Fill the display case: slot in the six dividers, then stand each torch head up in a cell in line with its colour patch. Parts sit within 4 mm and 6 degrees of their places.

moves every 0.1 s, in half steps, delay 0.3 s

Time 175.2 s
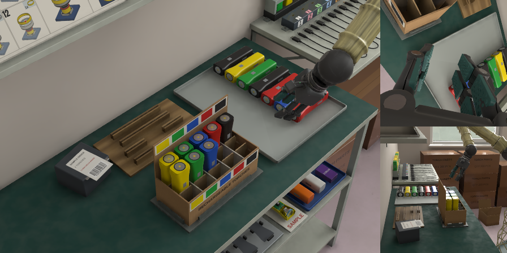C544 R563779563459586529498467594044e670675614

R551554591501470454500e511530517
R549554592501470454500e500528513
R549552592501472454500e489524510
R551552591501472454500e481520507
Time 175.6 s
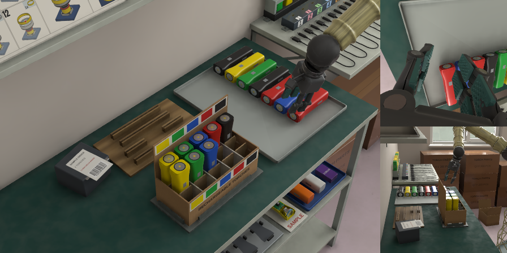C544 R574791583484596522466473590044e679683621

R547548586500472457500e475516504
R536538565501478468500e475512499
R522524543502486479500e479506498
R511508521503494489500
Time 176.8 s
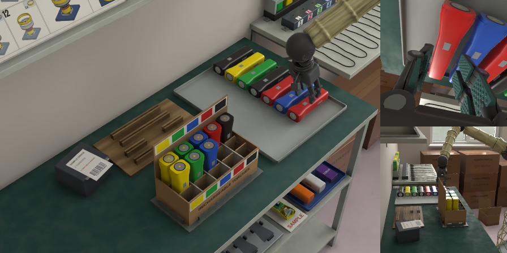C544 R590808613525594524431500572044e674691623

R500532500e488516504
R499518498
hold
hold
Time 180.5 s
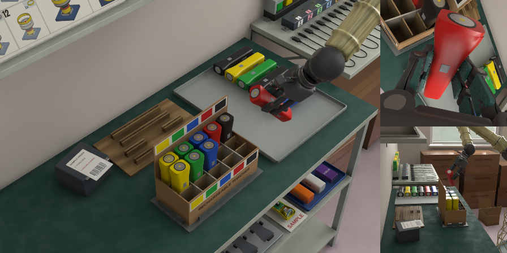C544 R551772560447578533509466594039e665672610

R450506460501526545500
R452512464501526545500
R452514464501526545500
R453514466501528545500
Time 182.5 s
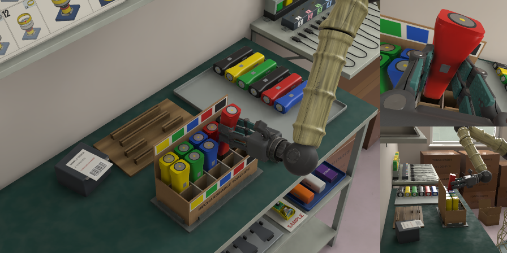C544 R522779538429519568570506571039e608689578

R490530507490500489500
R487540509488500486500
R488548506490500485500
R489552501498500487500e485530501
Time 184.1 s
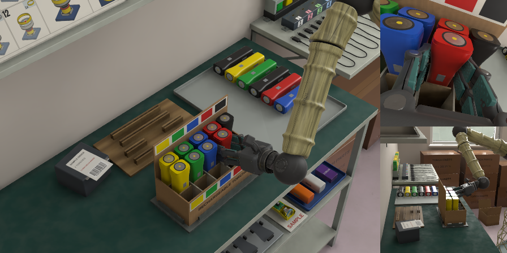C544 R520796538433533567571500571048e603698578

hold
hold
hold
R505484497
R509468495
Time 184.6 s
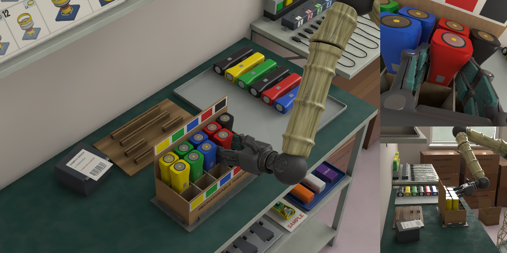C544 R519796538433533567571500571054e603698578

R512454492
R512448489
R513444486e522464504
R516442487e523468506
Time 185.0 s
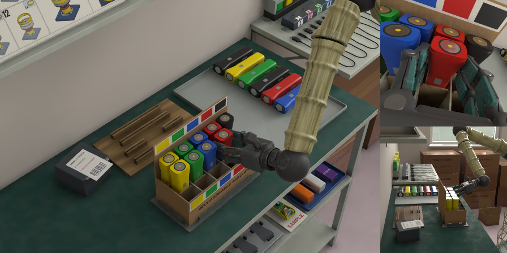C544 R521792538433533567571500571054e604696579

R524444490501498497500
R538448494501494493500
R556460521500488482500
R569472555499482471500e606460580
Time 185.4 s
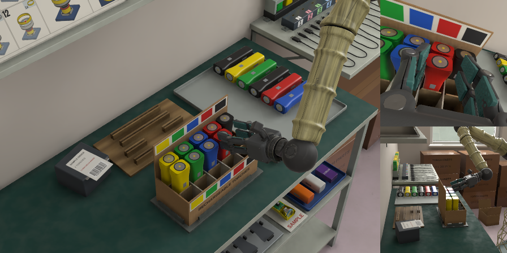C544 R524780535433533566570500571054e609688579

R567484587500476464500e636472603
R559492607500472460500e656484606
R543504615498470456500e659496598
R526514617498470456500e637508578
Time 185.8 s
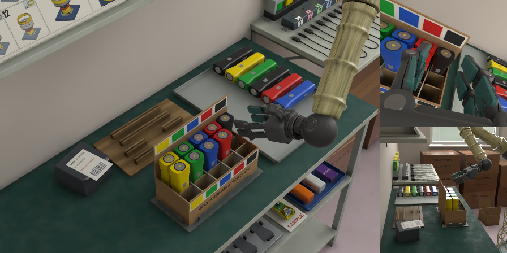C544 R536772542432544559561489578054e624679589

R509524619499472458500e608514557
R497532621499472458490e578514538
R490536620500472457500e550510524
R487536619501472459500e525508514
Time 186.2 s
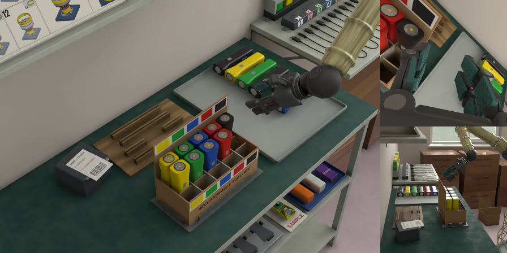C544 R544774568438565544537474589054e655678610

R484536618500472460500e507512510
R484538618500472460500e491520509
R486538617500472460500e477528507
R487538619501472459500e465536507
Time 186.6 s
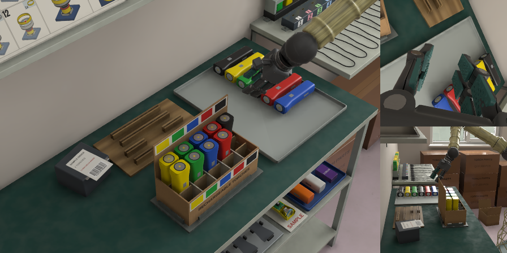C544 R542782594453582533508467594044e667681616

R485538620501472459500e455542505
R486538617500472462500e442544501
R486538617500472462500e432548495
R487538619502472461500e419554488
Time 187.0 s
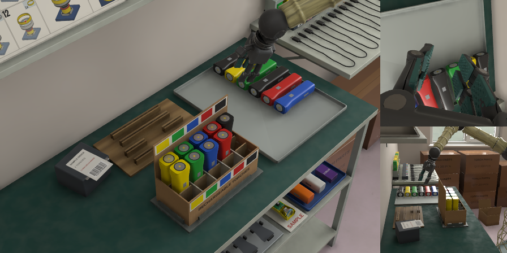C544 R538791620475594525479470593044e663687618

R487538619501472459500e409560480
R486536617502472461500e400566473
R487534610503472462500e399576466
R489530600502474465500e401586461
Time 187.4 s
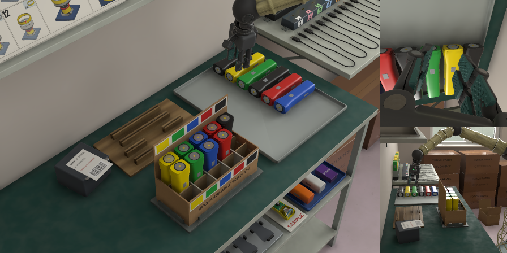C544 R535799646499598521453481586044e649698617

R490524577502482474500e418578463
R493516551504488482500e444560470
R497506524504492491500e468530482
Re488508495
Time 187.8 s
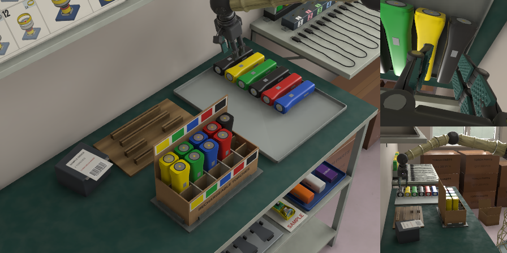C544 R532806669520595522434497575044e628715610

hold
hold
hold
hold
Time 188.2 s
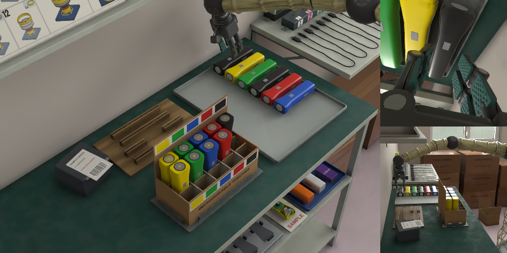C544 R531808674525594524431500572044e620723606

hold
R501496497
hold
hold
hold
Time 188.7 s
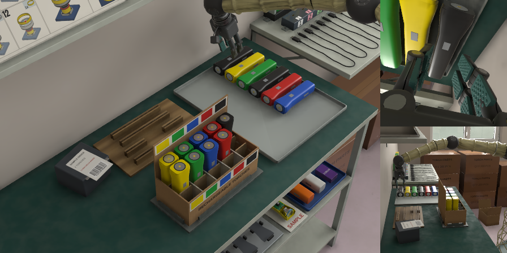C544 R531808674525594524431500572044e620723606

R501512497
R501528497
R501540497
R499544498
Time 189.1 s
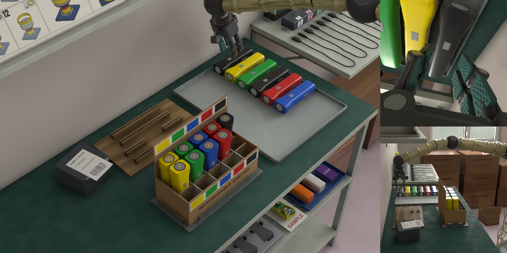C544 R531808674525594524431500572044e620723606

R500540500
R502532499500502500500
R501516497
R501504497500500500500
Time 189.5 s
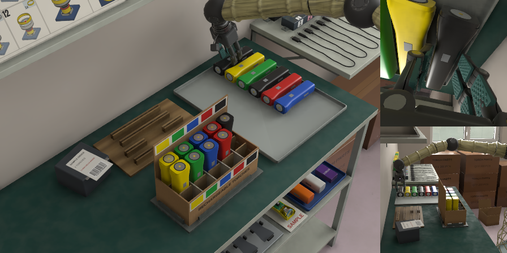C544 R531817674525594524431500572044e619727606

R499500498500498500488
hold
hold
hold
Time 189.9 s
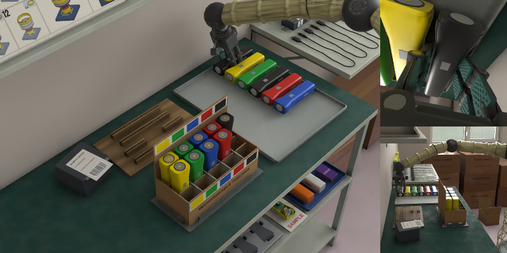C544 R532820674525594524431500573044e618729606

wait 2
R502500499500500500504
R502496499
R502484499
R499464498500502500500
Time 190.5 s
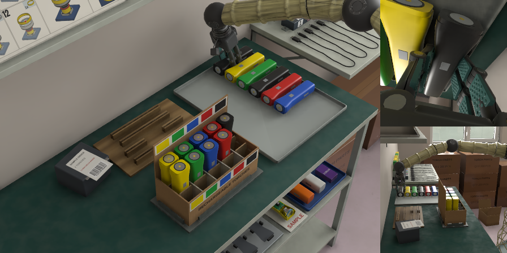C544 R531820674525594524431500572039e618729606

R500438491499502503500
R501422479501504506500e533444517
R505428453500512518500e566422531
R509446426499518530500
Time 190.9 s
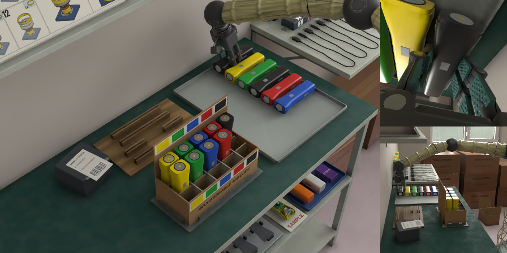C544 R532817674525594524431500573039e619727606

R511458404499524537500
R511460391497526542500e607424537
R510462384498528544500e607438533
R511462386498528544500e599448526
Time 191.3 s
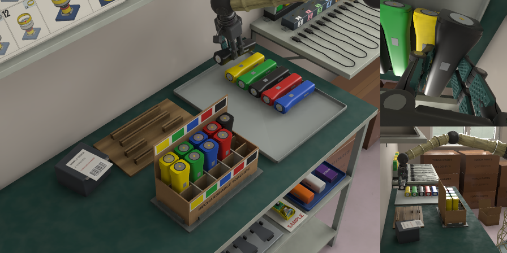C544 R533803665514596523438491578039e632711612

R511462386496528545500e587452516
R510462384496526545500e577456510
R511464386497526542500e563462504
R511464391499526541500e549466499
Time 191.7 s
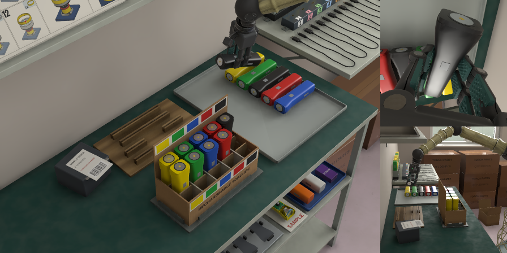C544 R535796642487597523460474588039e654696619

R510466393499526541500e545488508
R510464393497526542500e534500509
R510464393497526542500e522504507
R512464393500526543500e505510506
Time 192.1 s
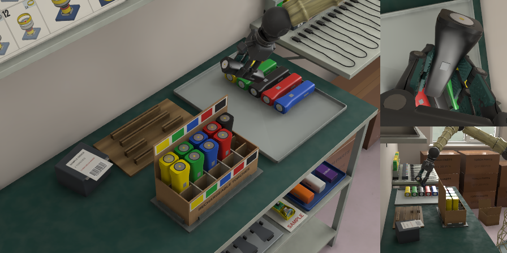C544 R538788618462588527488467594039e668687620

R511462391500528543500e486512503
R511464391498528544500
R509466390499526546500
R503470393501526545500
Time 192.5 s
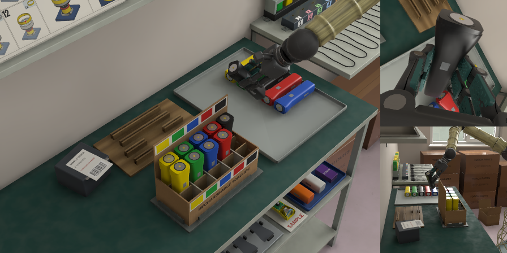C544 R541780595442573535517468593039e673688622

R496480396500528543500
R487492401500528543500
R475506407500528543500
R463518415500528543500e344536420
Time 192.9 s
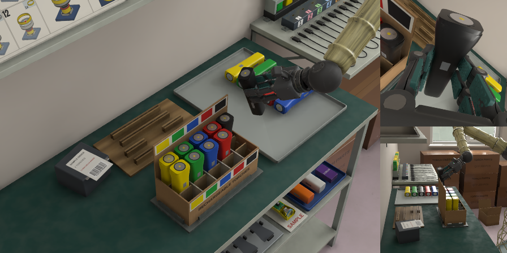C544 R543772572429552547544480588039e661688618

R464524431500524536500e367532420
R472522454501516524500e404506423
R484512477502508513500e446490447
Re479492477
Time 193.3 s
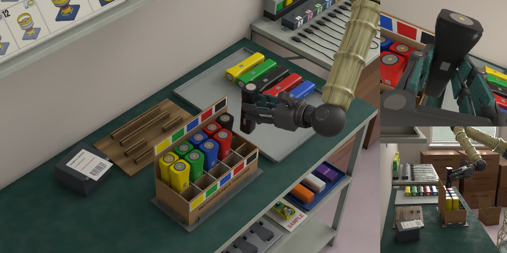C544 R539773551427529562564499576039e631691604

hold
hold
hold
hold
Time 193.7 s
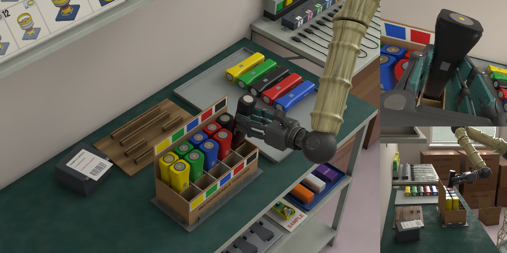C544 R535776545429520567570506571039e618692592

R496504505501500502500e495494491
R491512509e492488484
R494518505e487488480
R500520500e486488478
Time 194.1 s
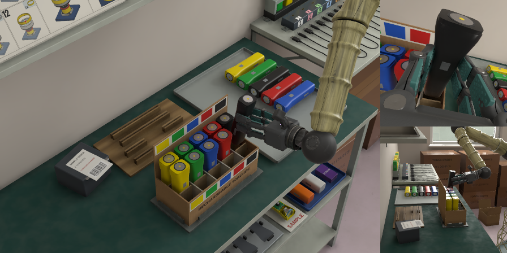C544 R535776545429520567570506572039e618692592

R504518495e485490476
R504516495e485488476
R497520499495500494500e492482480
R492528506490500489500e502490495
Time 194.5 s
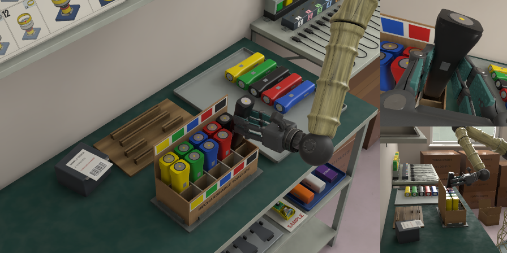C544 R533779546429519567569507572039e615689588

R489536510488502486500e505508509
R488542508490500485500
R489546501497500486500
R490542494505500488500
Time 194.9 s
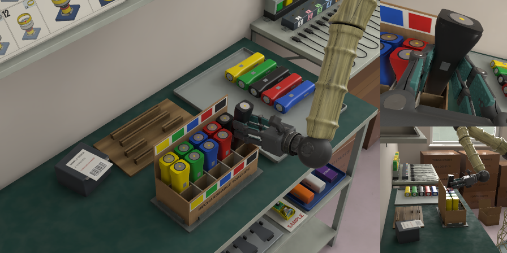C544 R533784546430524567570506571039e614687584

R494524492
hold
R503500501
hold
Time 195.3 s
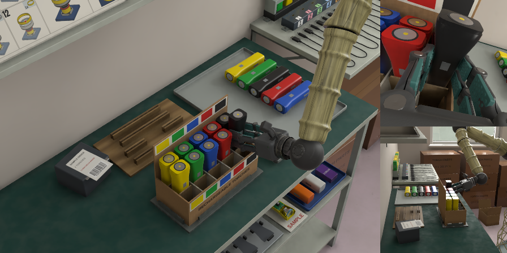C544 R530794547433533567571501571039e611691584

hold
hold
hold
R500498500500500500510
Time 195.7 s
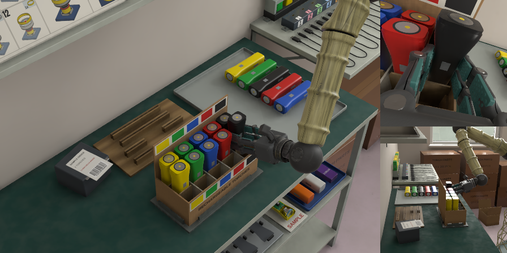C544 R530795547433533567571500571039e610691583

R499498498500500500505
hold
hold
R500500500500500500508
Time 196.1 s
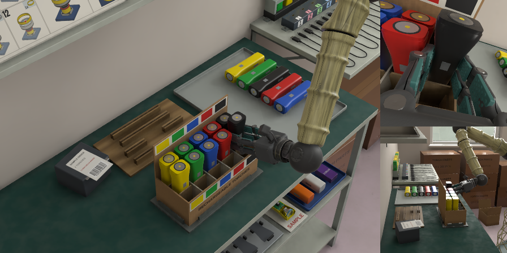C544 R530795547433533567571500571042e610691583

hold
hold
hold
hold
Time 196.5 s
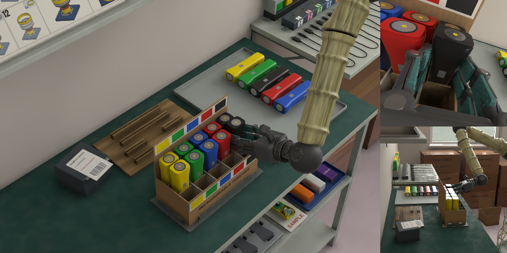C544 R530795547433533567571500571051e610691583

hold
hold
hold
R500500500
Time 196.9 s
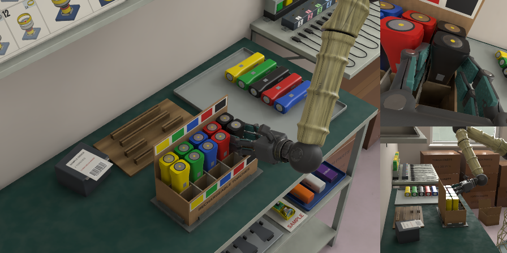C544 R530795547433533567571500571055e610691583

hold
hold
R500500500
hold
